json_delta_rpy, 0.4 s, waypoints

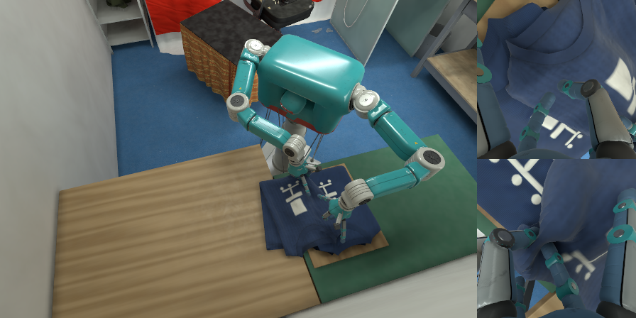R 400 195 79, 2 33 -94, 78 -59 -19, 3, tips 0 -32 123, 85 0 117, 0 -15 117, -76 0 122. L 502 366 114, 17 -10 -98, 76 -62 20, 9, tips 0 11 123, 96 0 109, 0 -11 123, -93 0 111. Base. Camera 971 255 1132, -42 -28 -86, -56 83 0

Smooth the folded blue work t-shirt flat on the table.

{"right": {"position": {"x": 0.1, "y": -0.1, "z": -0.1}, "grip": 0.00, "thumb": {"thumb_x": 0.0, "thumb_y": 33.3, "thumb_z": -18.2}, "index": {"index_x": 0.4, "index_y": 0.0, "index_z": -0.1}, "middle": {"middle_x": 0.0, "middle_y": -27.9, "middle_z": -34.4}, "ring": {"ring_x": 0.4, "ring_y": 0.0, "ring_z": 0.2}}, "left": {"position": {"x": 37.7, "y": -40.3, "z": -3.0}, "rotation": {"roll": -0.1, "pitch": 1.3, "yaw": 0.0}, "grip": 0.00, "thumb": {"thumb_x": 0.0, "thumb_y": -3.2, "thumb_z": -0.8}, "index": {"index_x": 0.4, "index_y": 0.0, "index_z": -1.0}, "middle": {"middle_x": 0.0, "middle_y": 4.5, "middle_z": -1.8}, "ring": {"ring_x": -3.3, "ring_y": 0.0, "ring_z": -3.0}}, "base": {"forward": -0.1, "left": 0.0, "turn_left": 0.0}}
